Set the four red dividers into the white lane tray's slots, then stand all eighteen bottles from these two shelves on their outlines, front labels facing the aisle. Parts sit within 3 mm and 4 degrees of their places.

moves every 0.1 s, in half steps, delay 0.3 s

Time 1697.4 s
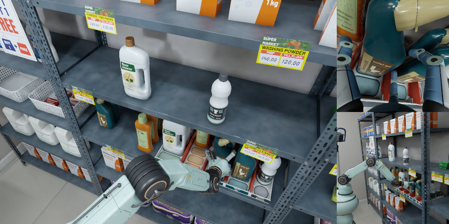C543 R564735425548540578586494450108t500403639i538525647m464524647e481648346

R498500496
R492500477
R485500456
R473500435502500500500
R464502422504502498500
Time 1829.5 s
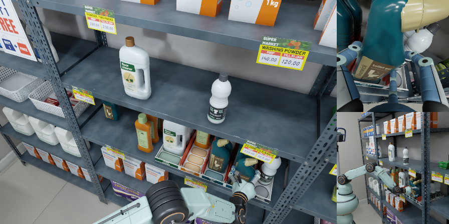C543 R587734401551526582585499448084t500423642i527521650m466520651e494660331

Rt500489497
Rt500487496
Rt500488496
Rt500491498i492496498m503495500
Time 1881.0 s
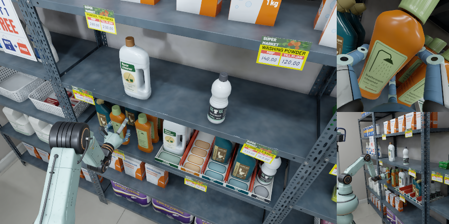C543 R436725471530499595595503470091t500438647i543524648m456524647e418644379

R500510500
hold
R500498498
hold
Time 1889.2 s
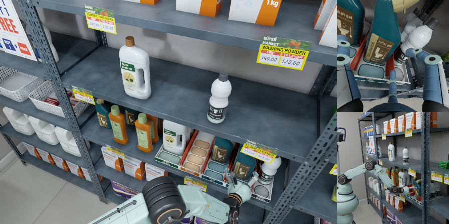C543 R583735398555526579582500443106t500399637i536521647m464521646e493656332

R517500526
R517500524
R518502522
R518500522
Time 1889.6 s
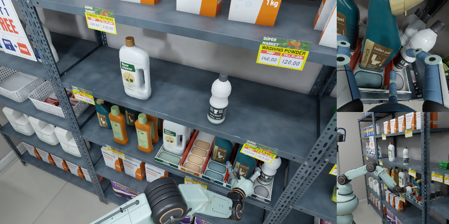C543 R588735405555526580583499444106t500399637i536521647m464521646e494661335

R514504520
R510504515
R505502509
hold
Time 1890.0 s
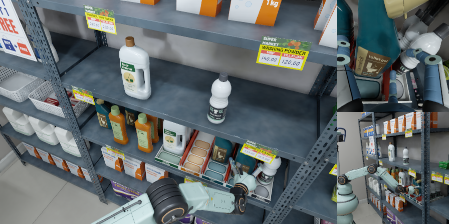C543 R592736410555526579582499443106t500399637i536521647m464521646e494665337

hold
R500500500
Ri491494500m509494500
Ri489493501m511493501
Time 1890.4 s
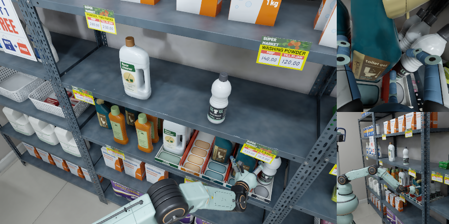C543 R594736412555526579582499443106t500399637i536521647m464521646e495668338

Ri489493501m511494501
Ri488493500m512493500
hold
Ri494497499
Rt500499499m505497499
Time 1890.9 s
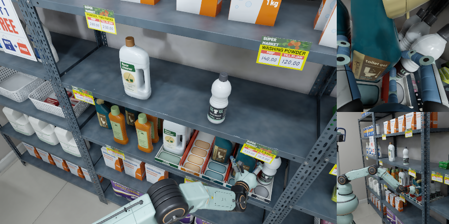C543 R594736412555526579582499443090t500399637i525514647m474515647e495668338

Rm506496498
Rm507495498
Rm506494498
Rm504494497
Rm501496498
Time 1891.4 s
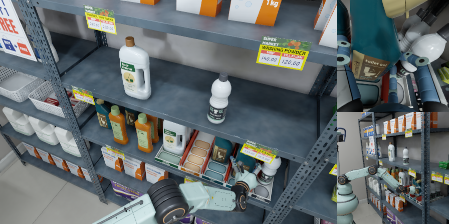C543 R594736412555526579582499443080t500398636i518511647m482511647e495668338

Rt500498499m498497498
Rt500511507m495499500
Rt500527512m493500500
Rt500523511m493501502
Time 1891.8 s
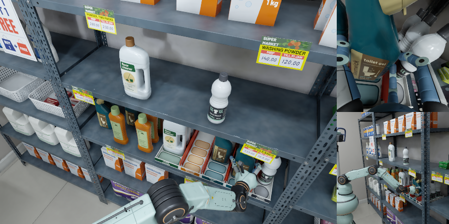C543 R594736412555526579582499443078t500398636i518511647m485509646e495668338

Rt500526509m494500502
Rt500530507i501494499m497495502
Rt500533507i502490499m501490501
Rt500537505i503483497m504484498
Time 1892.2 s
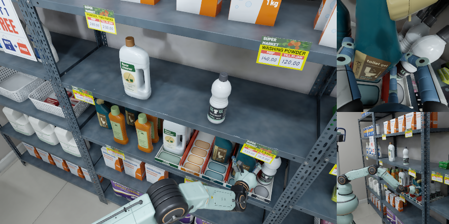C543 R593736413555526580583499444075t500410642i517514647m480514646e495668338

Rt500536505i499481496m505480497
Rt500532505i495479493
hold
hold
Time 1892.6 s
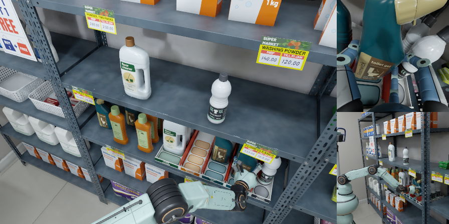C543 R593736413554526580583500444074t500420645i519519648m480518649e495667338

hold
R504496500
R504490500
hold
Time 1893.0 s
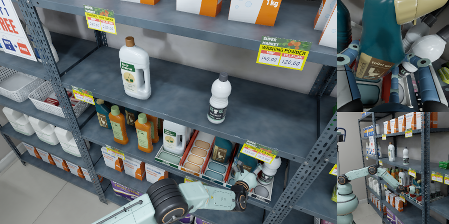C543 R593736412554526580583500444073t500420644i519519648m481519650e495667338

R500492500
hold
hold
hold
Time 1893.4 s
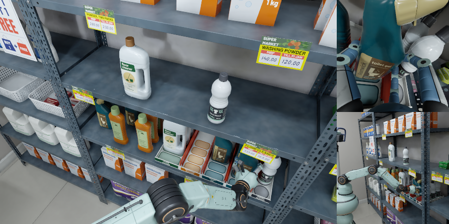C543 R594735412555527579582499443073t500420644i518519648m480519650e495667337

hold
hold
R498494498
R496490496500500500500
R493484491498500498500
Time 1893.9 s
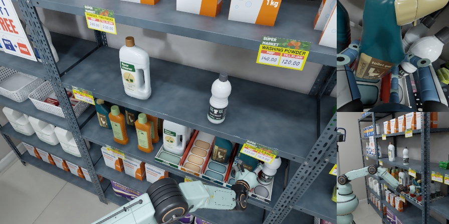C543 R594735412555527579582499443073t500420644i518519648m480519650e494667338

R490478485496500498500
R486468476
R483462468
R480462460
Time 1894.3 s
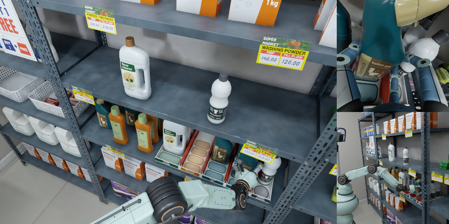C543 R593733411555527579582497443073t500420644i518519648m480519650e494664337

R479470455
R471486449
R464500444
R459506447500498502500
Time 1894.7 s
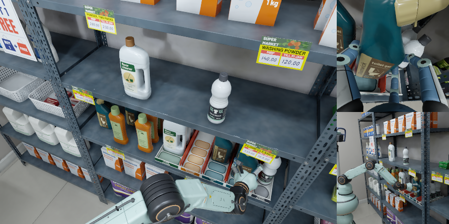C543 R589725404555528579582496443073t500420644i518519648m480519650e491654334

R454506457
R447506470
R439504487
R429502502502498500500
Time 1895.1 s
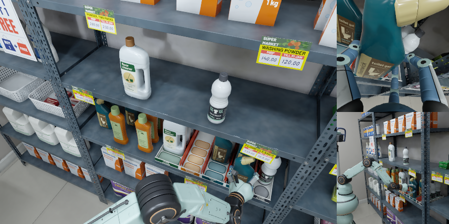C543 R581726392555528579583496444073t500420644i518519648m480519650e489646328

R420502515
R417502525
R412500533
R410500536500500502500
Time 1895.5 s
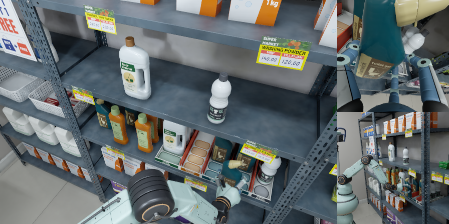C543 R566727390554527580583497445073t500420644i518519648m480519650e484640328

R409500538
R411498541
R411500541
R413500539
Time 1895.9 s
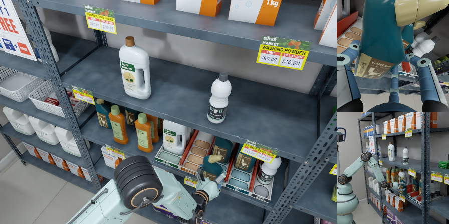C543 R547727398554528579583497444073t500420644i518519648m480519650e477634334

R413498539
R415498539
R415500539502500500500
R417498539
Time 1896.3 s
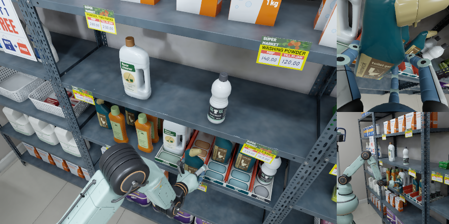C543 R528727407554528579583497444073t500420644i518519648m480519650e468630341

R419498537500500502500
R420498535
R420498533
R420500535502500500500
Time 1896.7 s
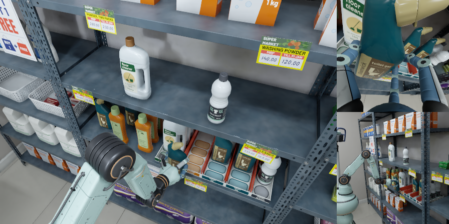C543 R509728416554527579583497444073t500420644i518519648m480519650e458628349

R424500536
R424498534
R424498534502500502500
R426498534
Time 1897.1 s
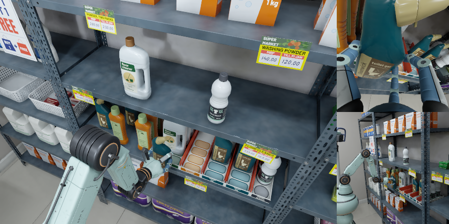C543 R492728424555527579583497444073t500420644i518519648m480519650e447627356

R424500534
R417500537500500500500
R409500542500502500500
R402498546
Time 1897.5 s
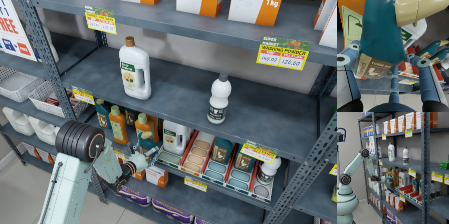C543 R475728432555527579582498443073t500420644i518519648m480519650e436627361

R398498545
R400500545
R400500545502500502500
R400500547
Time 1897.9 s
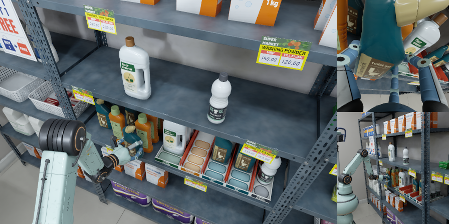C543 R455728442556528578582498442073t500420644i518519648m480519650e422628366

R402500550
R404498552
R408498554
R421500560
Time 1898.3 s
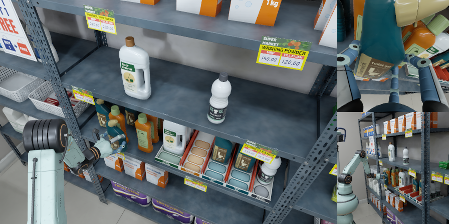C543 R436729451556528578581498442073t500420644i518519648m480519650e407632369

R432500567502500500500
R441500576502502500500
R449500583
R462502572
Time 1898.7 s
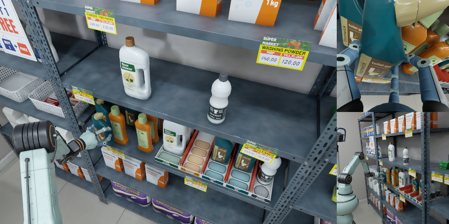C543 R414729465556527578581498442073t500420644i518519648m480519650e396638373

R476506556
R489512531
R497518512
R500522500
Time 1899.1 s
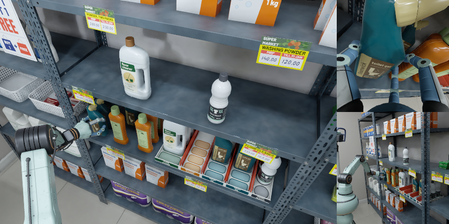C543 R404730482558527577580498441073t500420644i518519648m480519650e390649378

R500522498
R500510500
R502500500
R502498498500502502500
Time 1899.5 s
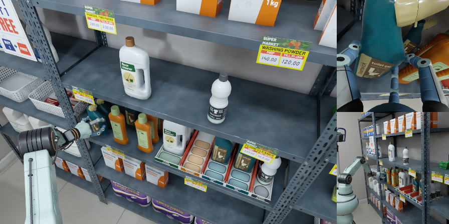C543 R403735485557527577581498441073t500420644i518519648m480519650e388654381

R500498498
hold
hold
hold
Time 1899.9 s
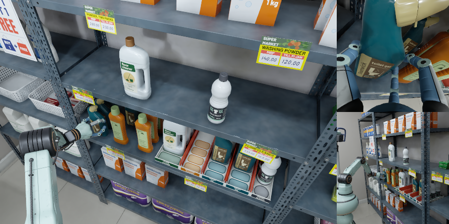C543 R403736485558527577580498440073t500420644i518519648m480519650e388656381

R500500498
R500504498
hold
hold
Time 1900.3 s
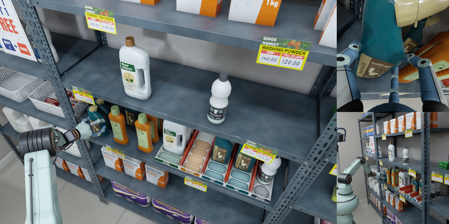C543 R403736485558528577580498440073t500420644i518519648m480519650e388656381

R500502500
hold
hold
Rt500497501i510506500m495499500
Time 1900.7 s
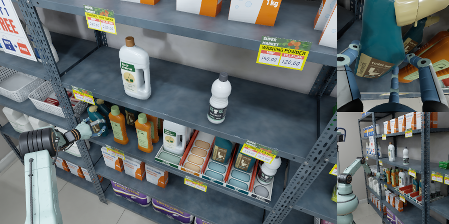C543 R403736485558527577580499440073t500420644i518519648m480519650e388656382

Rt500492498i512507500m487507500
Rt500491498i512506500
Rt500488495i513507500m487508500
R500500500500500498500i508504500m493504500
